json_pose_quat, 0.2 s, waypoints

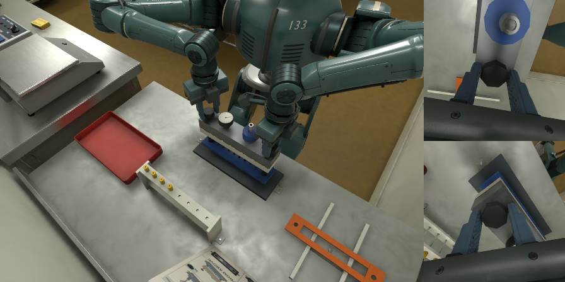R 325 -98 195, 0 0 -100, -82 57 0, 37. L 363 108 195, 0 0 -100, -97 24 0, 37. Base. Camera 741 172 730, -49 -32 -81, -47 88 -6
{"right": {"position": [0.325, -0.098, 0.195], "rotation": [0.001, 0.462, -0.887, -0.001], "gripper": 0.037}, "left": {"position": [0.363, 0.108, 0.195], "rotation": [0.000, 0.616, -0.788, 0.001], "gripper": 0.037}, "base": [0.000, 0.000, 0.000]}

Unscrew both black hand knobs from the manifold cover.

{"right": {"position": [0.325, -0.097, 0.196], "rotation": [0.001, 0.431, -0.902, -0.001], "gripper": 0.045}, "left": {"position": [0.362, 0.108, 0.195], "rotation": [0.000, 0.588, -0.809, 0.001], "gripper": 0.044}}
